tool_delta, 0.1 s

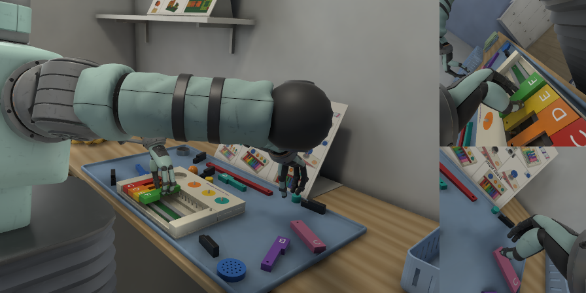R 183 374 809, 0 100 0, 78 0 63, 24, tips 12 21 105, 17 57 106, 3 57 105. L -136 421 895, -1 100 -5, -67 3 74, 20, tips 13 -23 104, 18 -55 106, 3 -55 105. Base. Camera 474, 1 32 95, 100 -4 0

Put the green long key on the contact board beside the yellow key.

R554510504500500501499t500500500i500500500m500500501 L499501501500500500505t499504500i500497500m500497500 B500500500
